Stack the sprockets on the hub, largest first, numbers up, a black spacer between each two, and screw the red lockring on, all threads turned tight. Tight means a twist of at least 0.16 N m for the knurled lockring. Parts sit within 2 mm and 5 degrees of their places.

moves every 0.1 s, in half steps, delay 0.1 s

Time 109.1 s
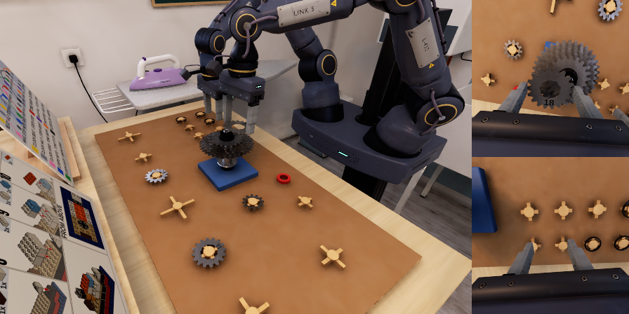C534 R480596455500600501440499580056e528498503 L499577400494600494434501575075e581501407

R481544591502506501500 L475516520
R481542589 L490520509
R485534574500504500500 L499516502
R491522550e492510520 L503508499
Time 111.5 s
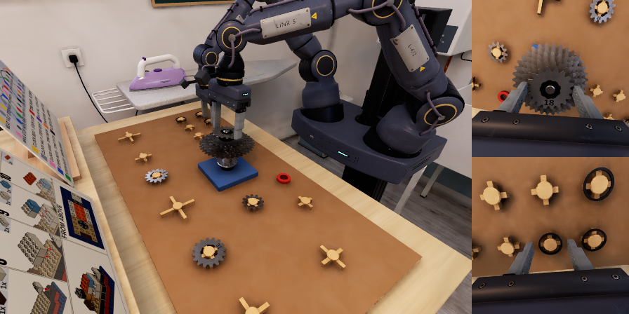C534 R474611480500600500445499583056e524501513 L494583403493599492433501574075e574507411

R503508499 L501502498503500499500
R503506499 L501502498504500495500
L503502499507500494500
R502500501 L503502499507500494500
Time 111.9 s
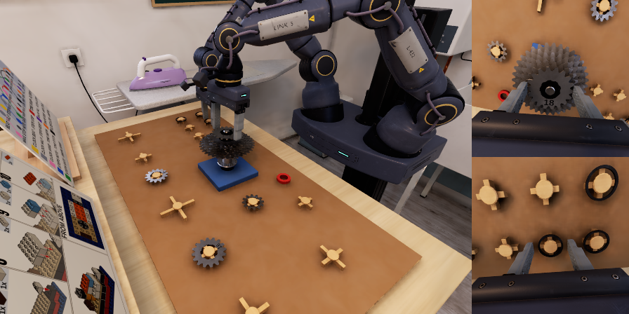C534 R474613480500600500445499583056e523502512 L493584403496600494433502574075e573508410

L503504499507500494500
L503506499504500495500
L503508499503500497500
L503506499
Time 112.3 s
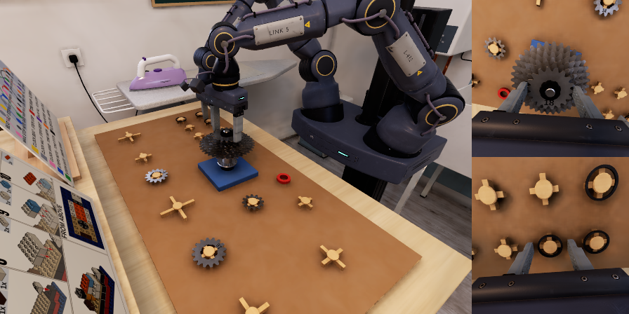C534 R474613480500600500445499583056e523502512 L493585403501600499433501574075e570511408

L503506499
L503506499
L503504499
hold
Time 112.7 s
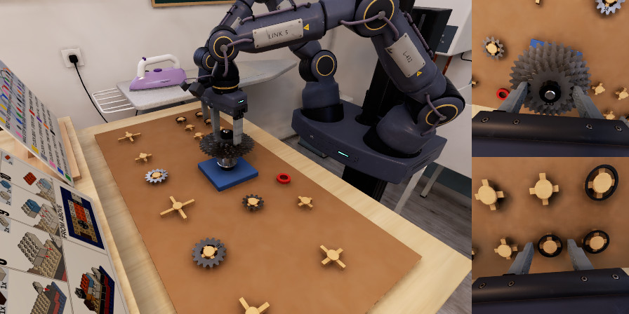C534 R474613480500600500445499583056e523502512 L493587403501600500433501574075e570511408

hold
R503498499500500500460 L503500499500500500510
R503498499500500500460
R503498499500500500460
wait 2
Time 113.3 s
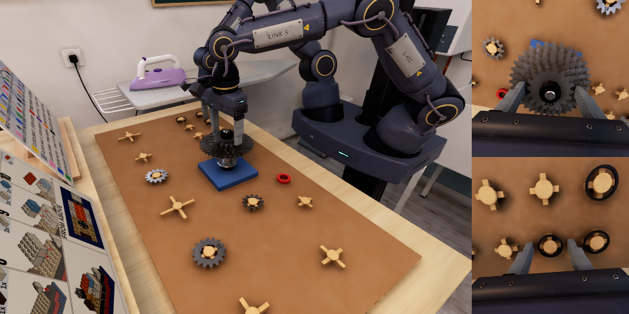C534 R474613480500600500445500583056e523502512 L493587403501600500433501574085e570512408

R502498501500500500460
R502498501500500500490
R503498499500500500490
R503490499499498502490 L502492501
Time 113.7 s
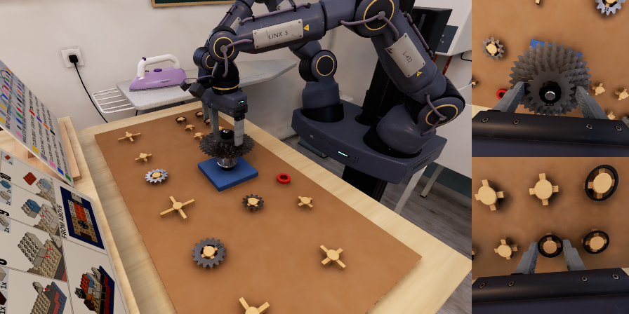C534 R474613480500600500445500583041e523502512 L493587403501600500433501574085e570511408

R503478499 L502478501
R505466487500500500500 L503460497500500500497
R512460466 L502442490499500502500
R516458444500496500500 L500450472497502501500
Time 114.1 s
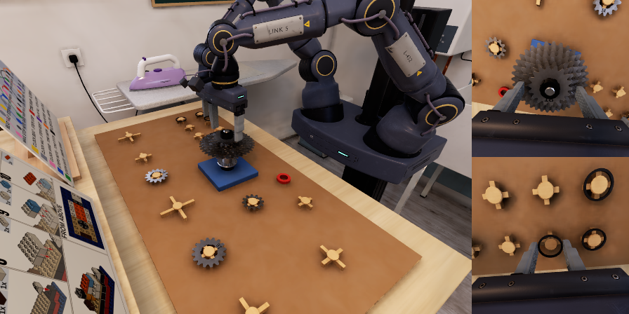C534 R475609479499600500444500583041e525500513 L493582403501600500433501574085e570511408

R520456424500494500500 L500476452497502503500
R522458414500496500500 L497506432496502505500
R523458410500496500500 L495526416495504507500
R525458411500496500500 L493540409494506509500
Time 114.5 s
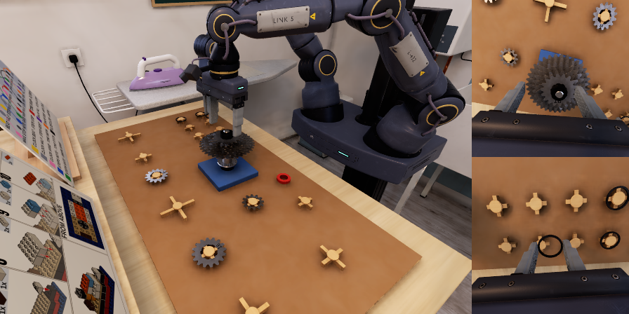C534 R478600464499600500442500581041e527498508 L493577393499600497434501575082e571511404

R524458413500496500500 L493544411494506510500
R523458415500494500500 L493544411494506510500
R522458412500494500500 L493546409492506510500
R523458410500496500500 L491548408492506510500
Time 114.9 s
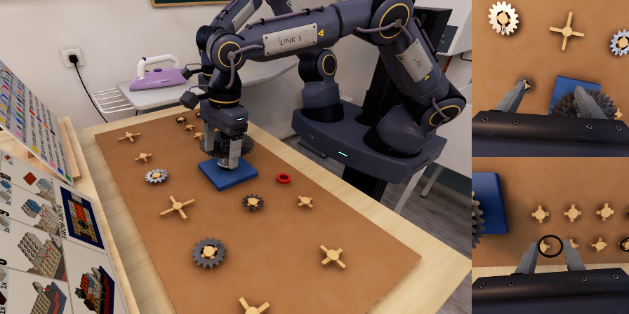C534 R483591444500600500439499579041e527498500 L491586373492599493437500578082e571514396

R522460412500496500500 L492548413494504510500
R524462413498494499500 L494546413494504509500
R524462413498494499500 L492546413493506508500
R522466414499494502500 L493544415493504508500
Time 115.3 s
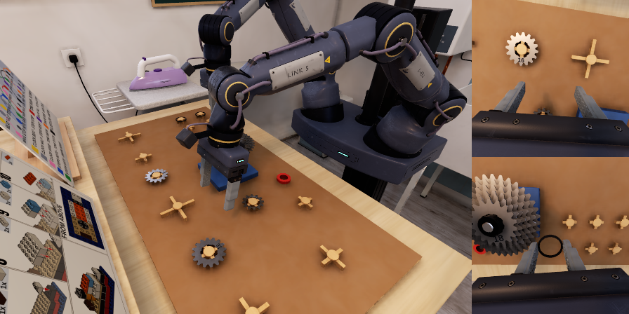C534 R488582424500600500436500577041e527500489 L489597353485598489440500580082e569521386

R521474416 L494542418494504509500
R519488430500498500500 L494534433494504509500
R515504452500498500500e490524461 L496522455
R509516473 L498510478497502503500
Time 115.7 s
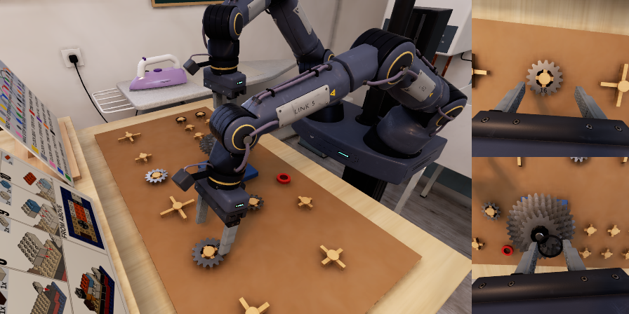C534 R493577406500600500434499575041e527503476 L487607335479597485443501582082e568530378

R504520491 L501504492
R503516499
hold
hold
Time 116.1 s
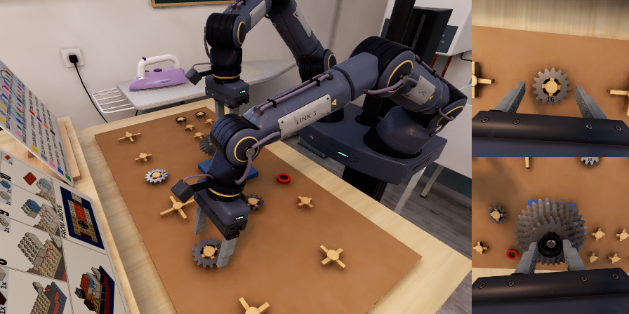C534 R494581403499600500433499574041e525506473 L487608332478596484444501583082e568533377

hold
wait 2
R499498502 L500498504
hold
R501500503
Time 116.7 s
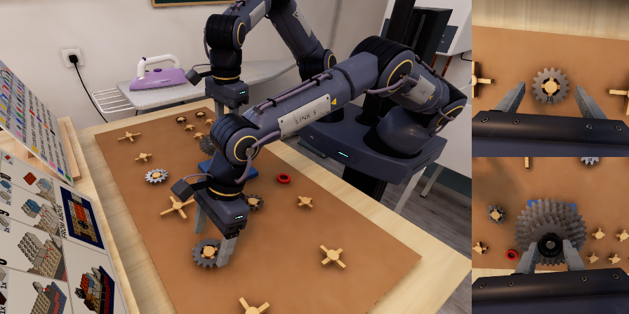C534 R494581403499600500433499574041e525506473 L486608332478596484444501583082e568533377

hold
hold
hold
R504502501 L502502501502500501500
R504506501 L502506501
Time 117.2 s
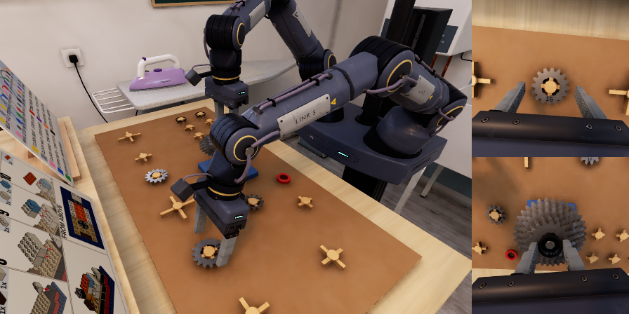C534 R494581403499600500433499574041e525506473 L486608332478596484444501583082e567533377

R501506503 L502508501501500503500
R501506503 L501506503
R502506501 L502506501
R502506501 L502508501
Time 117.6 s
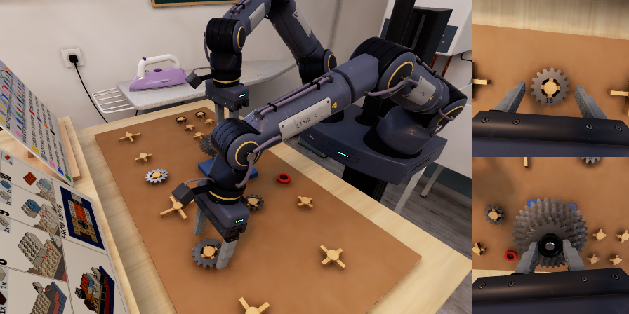C534 R494583403499600500433499574041e525506473 L486610332477596485444499583082e568533376

R501508503 L502508501
R501508503 L502506501
R502508501 L502506501
R504508501 L501506503
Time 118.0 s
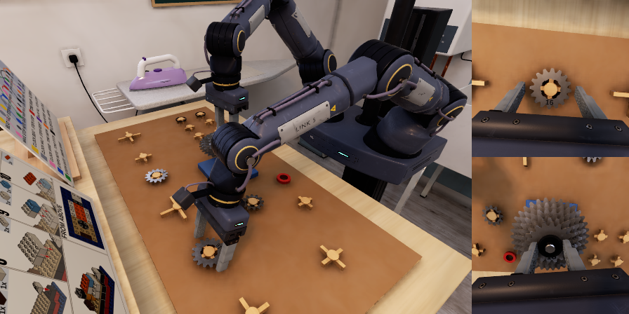C534 R494585403499600500433499574041e524507473 L486612332477596485444499583082e567534376

L501504503
hold
L504498501
L504498501
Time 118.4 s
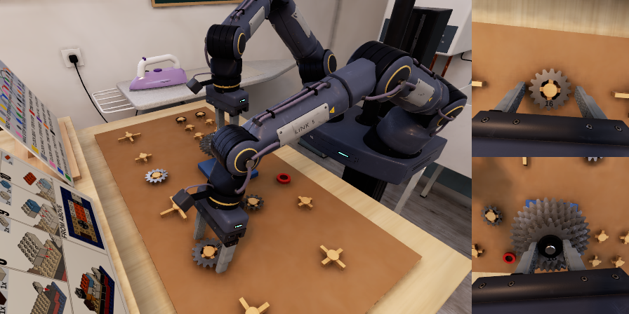C534 R494586403499600500433499574041e524507473 L486613332477596485444499583082e567535376

R501498503500500500510 L502498501500500500460
L502498501500500500460
L502498501500500500460
hold
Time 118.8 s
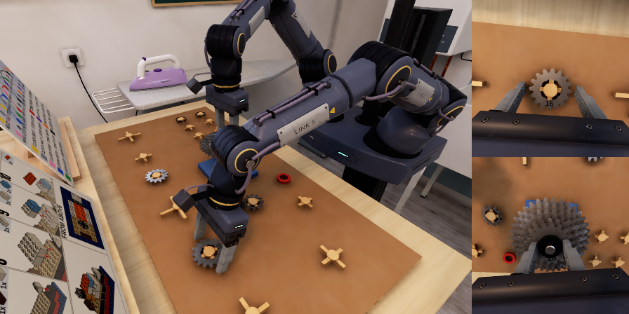C534 R494586403499600500433500574047e524507473 L486613332477596485444499583082e567535376

hold
hold
L503498503500500500460
L503498503500500500490
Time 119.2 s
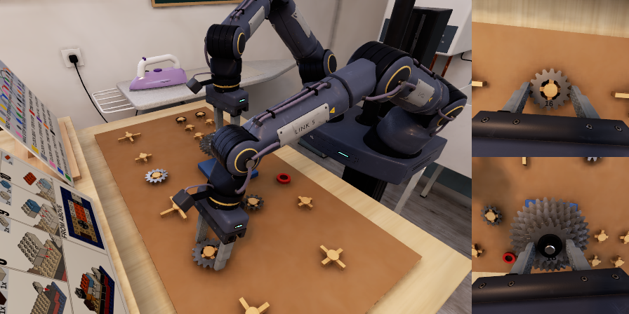C534 R494586403499600500433499574051e524507473 L486613332477596485444499583067e567535376

R502496501 L502496501500500500490
R502484501 L502484501500500500490
R501468503500500500505 L503470508
R497452512 L504458527497498501500
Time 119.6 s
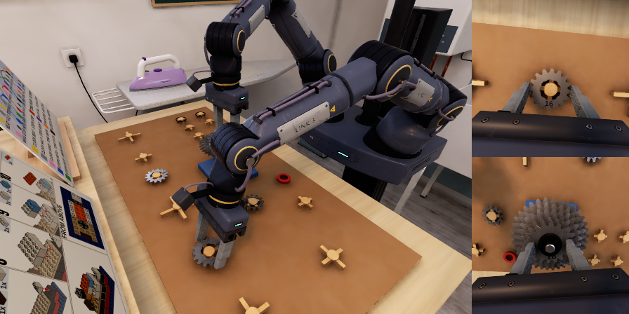C534 R494584403500600500433499574051e525506473 L486611332477596485444499583067e567534376

R490446526 L509450549
R473466552500502500500 L510444571497496501500
R459498574 L511446584499494504500
R453520585500504500500 L510448588499494504500
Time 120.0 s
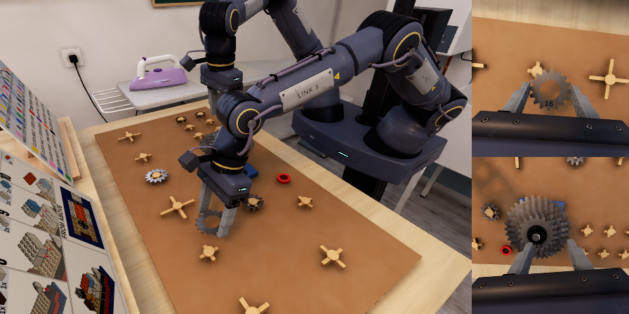C534 R489576411500600500434499575056e526503478 L487600344476596483442500581067e570523382

R450530588500506500500 L512446589499494504500
R452536588500506500500 L514446590497496501500
R452538587 L514448590497496501500
R452540588502504501500 L513448591497494503500
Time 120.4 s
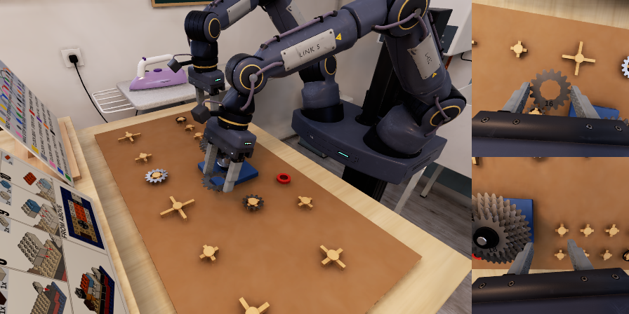C534 R478583430500600500437500577056e524502489 L489589364474595480439500579067e576509394

R455538585502506501500 L514450590499494504500
R453536585 L514456590499494502500
R453538585500504500500 L514462594499494502500
R452540587500504500500 L513474596497496503500
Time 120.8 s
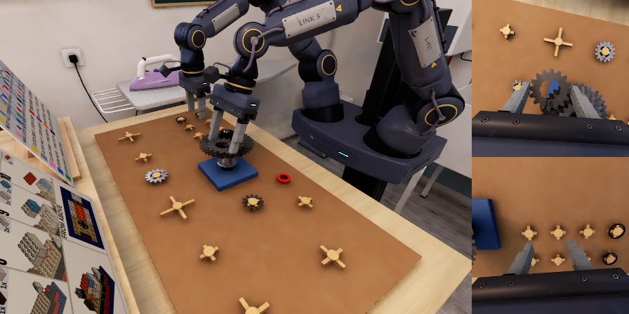C534 R466592449500600501439499579056e521503497 L492579384473594477435500576067e581501406

R452540587502504501500 L513486587497496503500
R452538587501506503500e476524533 L512500567499496502500
R453538585 L508512544
R455536581500504500500 L504520521
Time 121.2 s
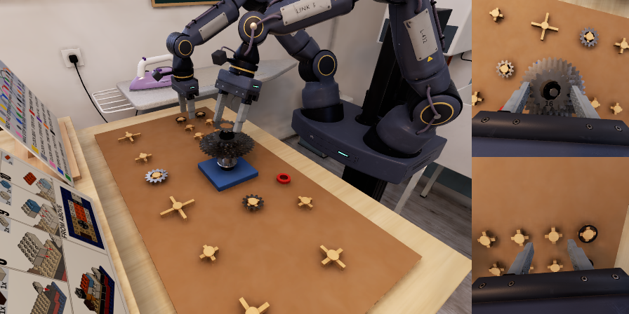C534 R455601468500600501442499581056e516508504 L494577401472593475433500574067e584498417

R459534574502504501500 L503520508
R471524555 L504512501
R483514536
R493504517500502500500
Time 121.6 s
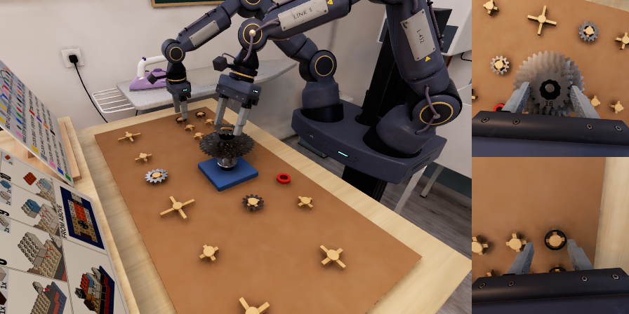C534 R447608482500600502444498582056e512513509 L494581403472593475433500574067e584498419

hold
hold
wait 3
R503498497 L503498497
hold
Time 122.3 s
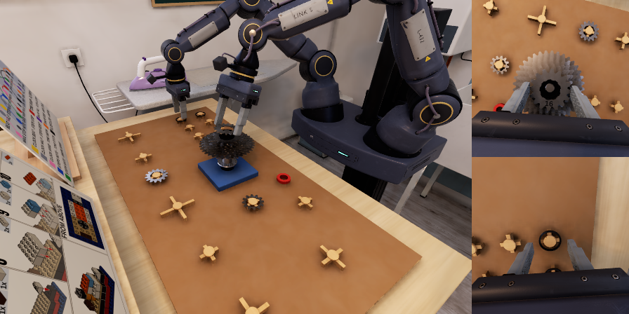C534 R446608483500600502444499583056e511514510 L494581403472593475433500574067e584498419

hold
hold
R503498499 L503500499
R503500499497500501500 L503504499499498502500
R503504499496498500500 L501508498
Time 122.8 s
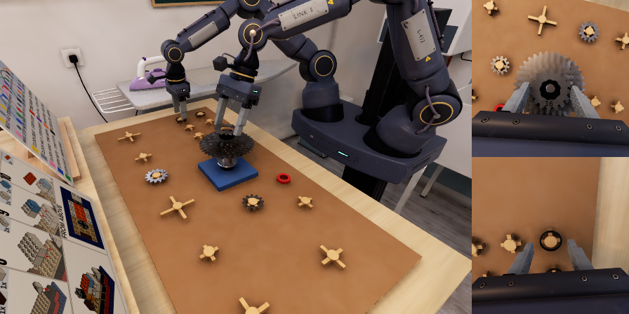C534 R446608483500600502444498583056e511514510 L494581403472593475433500574067e584498419

R502506501 L502506501
R502508501 L503504499
R502508501 L503502499
R504508501 L503502499
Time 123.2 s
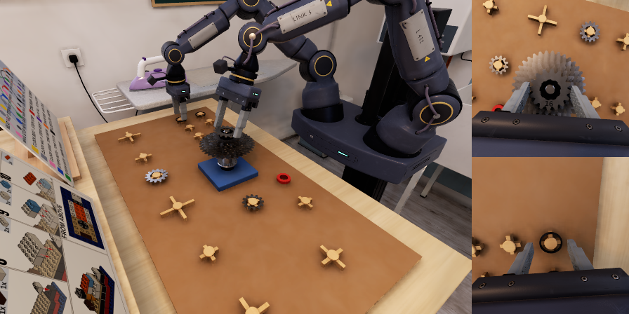C534 R446610483500600500444500583056e511515511 L493583403472593475432499573067e583499419

R502506501 L501502498
R503506499
R503506499 L501500498501500496500
R503506499 L501502498504500495500
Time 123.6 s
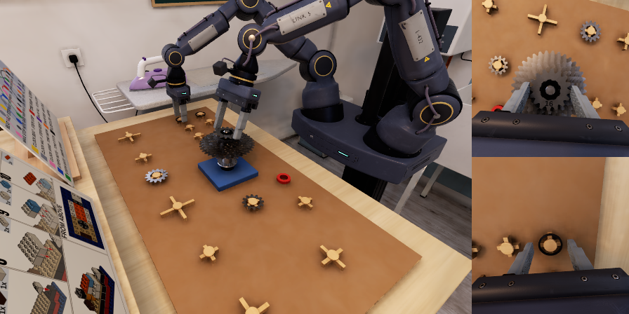C534 R446612483500600500444500583056e510516510 L493583403472593475432500573067e582499419

R502504501 L503502499506500496500
L503502499507500494500
L503506499505500493500
L503508499504500495500
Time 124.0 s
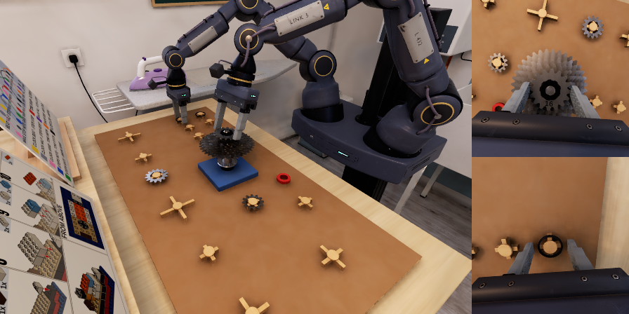C534 R446613483500600500444500583056e510516510 L493584403477595479432500574067e581500417

L503504499503500497500
hold
hold
R503498499500500500460 L503500499500500500510
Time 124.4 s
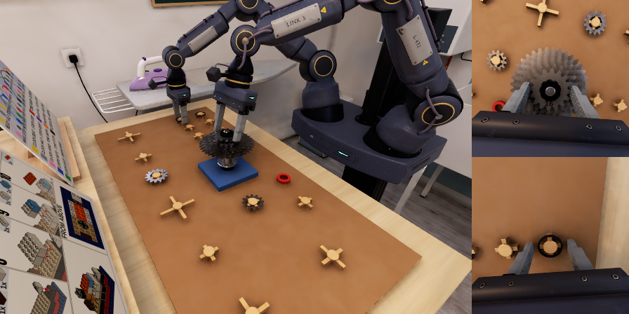C534 R446613483500600500444500583056e510516510 L493585403479596481432500574067e579501416

R503498499500500500460
R503498499500500500460
hold
R503498499499500502460
R503496499499500502490
R504494500500500500490 L503496499
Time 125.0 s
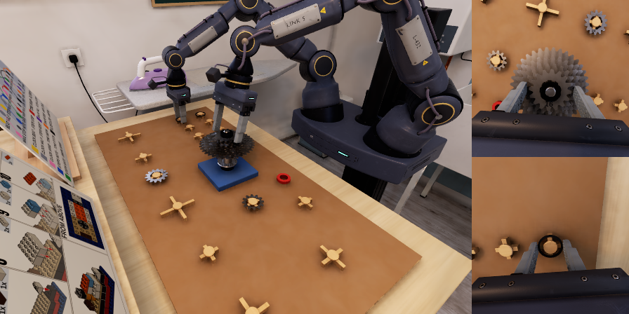C534 R446613483500600499444500583041e510516511 L493585403480596481432500573077e579502415

R503484499500500500490 L503484499
R504472495 L503472499499500502490
R515462478 L506458491500500500500
R528460457502498501500 L511452478501500498500
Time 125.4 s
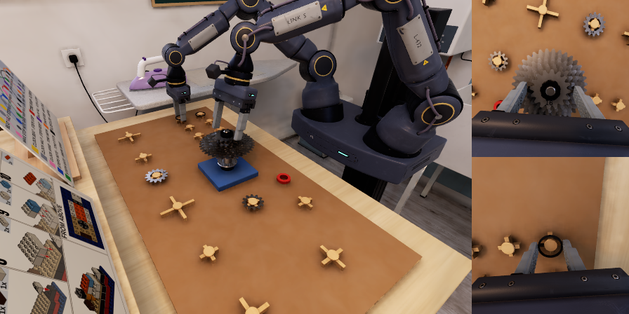C534 R446610483499600499444500583041e511515511 L493582402479596481432500574077e580501415

R538460438502496501500 L520470456504504495500
R545462425500496500500 L528492436507506492500
R549460416500496500500 L533508418509506488500
R551462417501496498500 L536514411509508488500
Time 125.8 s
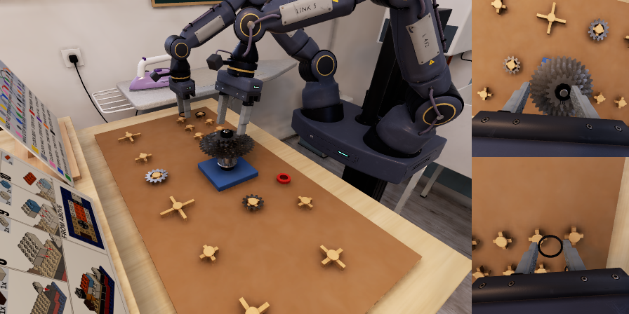C534 R454602471499600500442499581041e515509506 L497576394482597484434500575067e583499409

R549464421501496498500 L536516411509508488500
R550462419498496499500 L538514410507508488500
R548462418498496499500 L538514412507506488500
R549462416500496500500 L538514412509506488500
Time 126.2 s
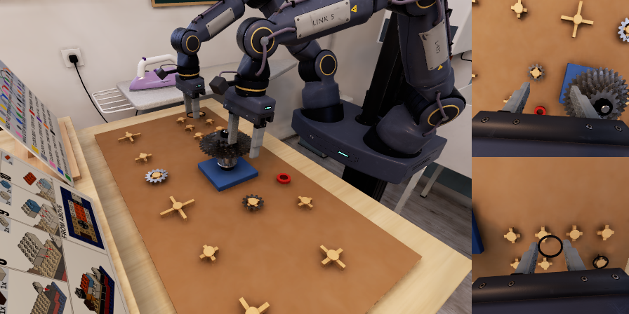C534 R464594453500600500439500580041e519504500 L504580374491599492439501579067e584501397

R548464418500496500500 L533514418508506490500
R550462419500496500500e506498468 L532512426506506491500
R549462421500494500500 L523508447505506493500
R547464420 L516504465504504495500
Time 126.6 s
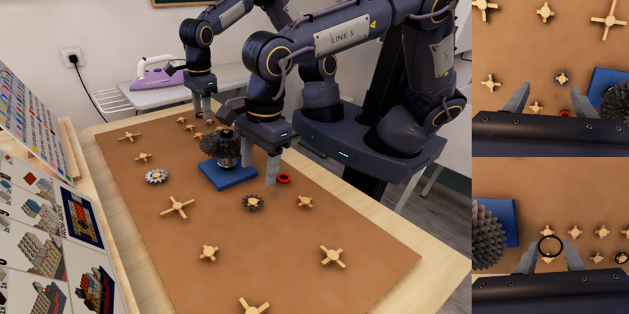C534 R475586434500600500437500578041e522503493 L512583356498600498443501582067e584506386

R547468420500496500500 L509502484
R549470421500494500500
R549474421
R545482425498498499500
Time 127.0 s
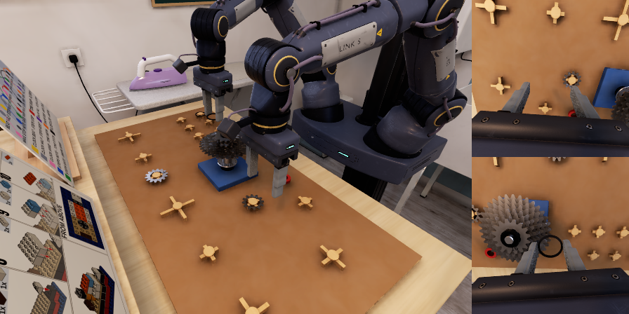C534 R486579416500600500434499575041e524503483 L514584351500600500444500583067e583508383

R533500444498498499500
R520512465
R510518485
R506518496
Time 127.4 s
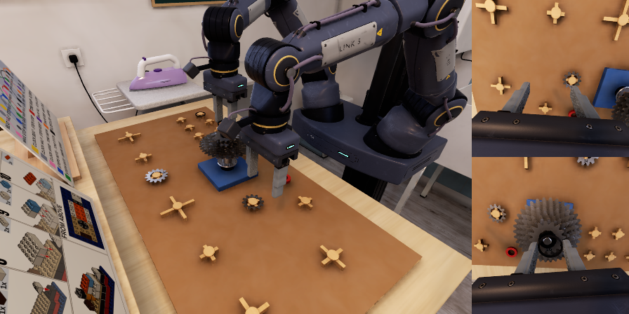C534 R493578403500600500433500574041e526505474 L514584351500600500444500583067e583508383

R502512501
hold
hold
hold
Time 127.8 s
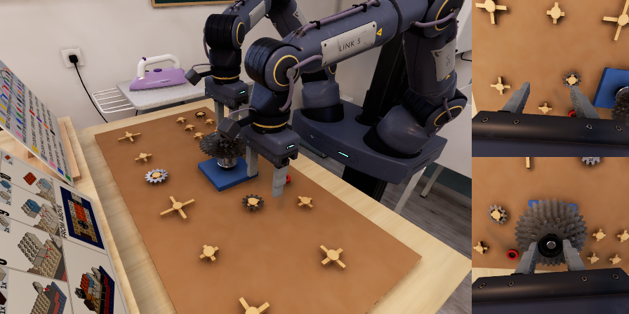C534 R494581402500600500433500574041e525506473 L514584351500600500444500583067e583508383

hold
hold
R501500503 L501498503
hold
hold
R501498503
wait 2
R503502503
R503506503
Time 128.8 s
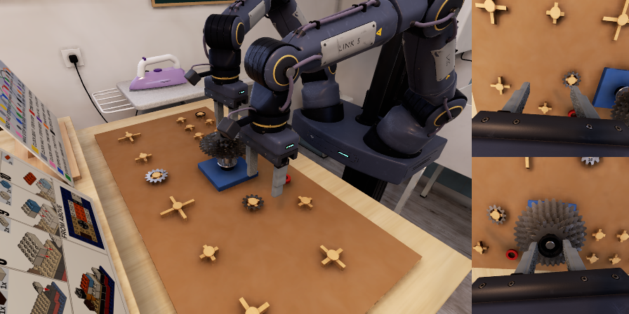C534 R493581403500600500433500574041e525506473 L514584351500600500444500583067e583508383

R503508503
R504508501
R502506501
R502506501
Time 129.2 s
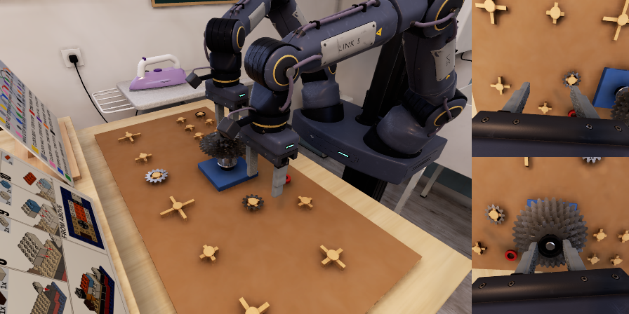C534 R494583403500600500433500574041e525506473 L514584351500600500444500583067e583508383

R501506503
R501508503
hold
hold
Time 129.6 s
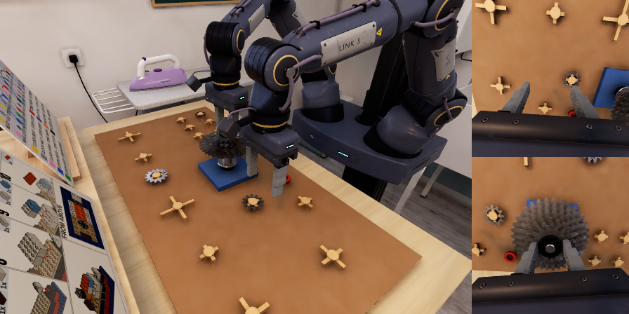C534 R494585403500600499433500574041e525506473 L514584351500600500444500583067e583508383

hold
R503498503502498501510
hold
R503500503500500500500
L501498503
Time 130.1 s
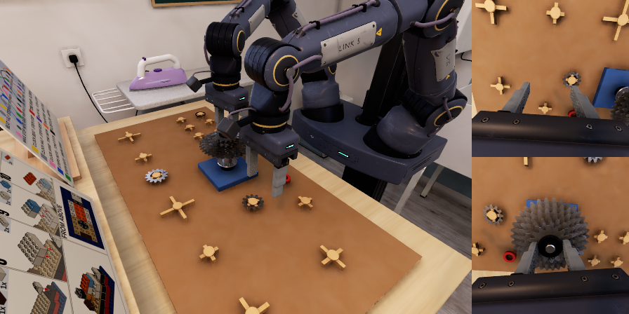C534 R494585403500600500432500574043e525506473 L514584351500600500444500583067e583508384

R502498501
hold
R502492501
R502478501
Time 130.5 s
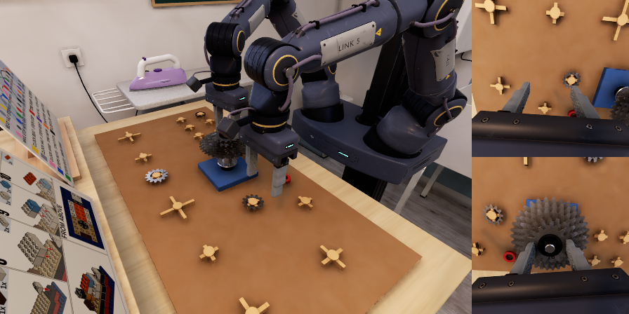C534 R494585403500600500433500574051e525506473 L513584351500600500444500583067e583508384

R494462500500500500524
R479450498499498502500
R457460494496496505500
R429484489493494508500
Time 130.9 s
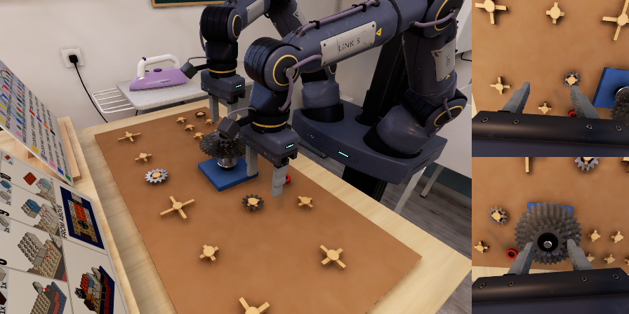C534 R490576402499600499432500573062e525506473 L514584351500600500444500583067e583508384

R412514488493492508500
R410538488490490509500
R417554486489490511500
R421564488488490513500
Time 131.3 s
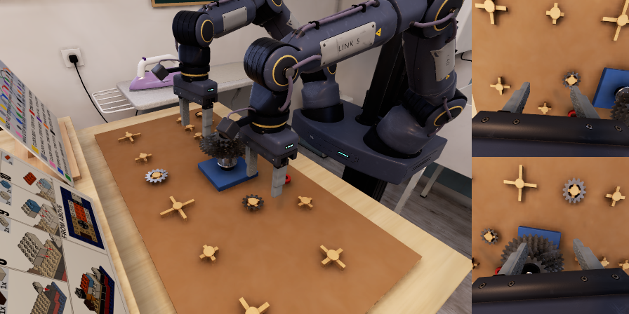C534 R471581399493599492427500569075e520513469 L513584351500600500444500583067e583508384

R427570488488490513500
R429574489488490513500
R432574488489492511500
R435570489489492511500
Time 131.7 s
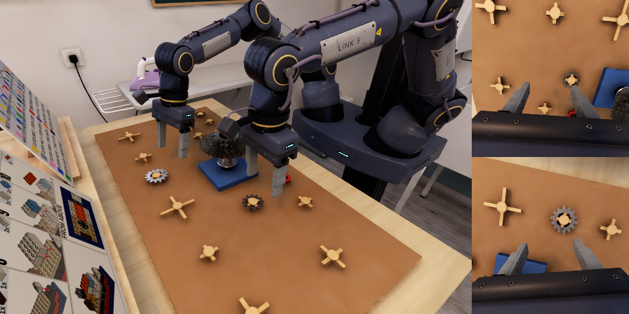C534 R455597396486598484422499563075e512524467 L513584351500600500444500583067e583508384

R450556491492492510500
R467538496493496506500
R482520497496498505500
R494506500
